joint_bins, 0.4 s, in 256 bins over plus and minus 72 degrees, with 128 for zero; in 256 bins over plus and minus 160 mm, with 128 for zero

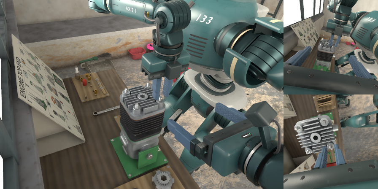R joints 102 -11 -82 91 103 -96 14, 289 141 1004, -2 -1 -100, -100 0 2, 21. L joints 133 104 -123 111 -22 84 -76, 311 305 1072, 1 -97 -26, -100 -1 0, 110. Torso joints 338. Base. Camera 563 511 1366, -39 -67 -63, -89 45 6

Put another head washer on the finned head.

128 149 133 148 132 123 129 58 128 128 128 128 128 128 128 254 128 128 128 128
